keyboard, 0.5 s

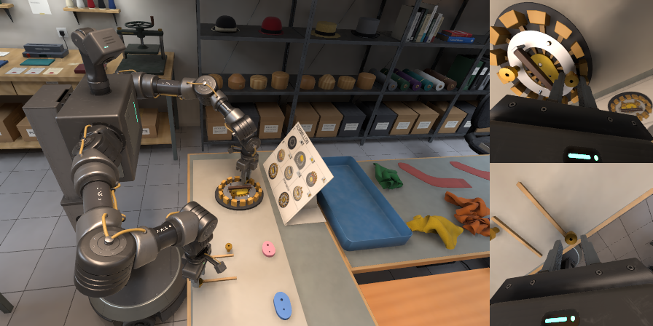R -92 837 465, 0 100 0, -29 0 -96, 35. L 63 828 957, 0 100 -1, 59 1 81, 25. Base. Camera 904, 4 61 79, 100 -7 0

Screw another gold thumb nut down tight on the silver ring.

L> a1 e63 x8
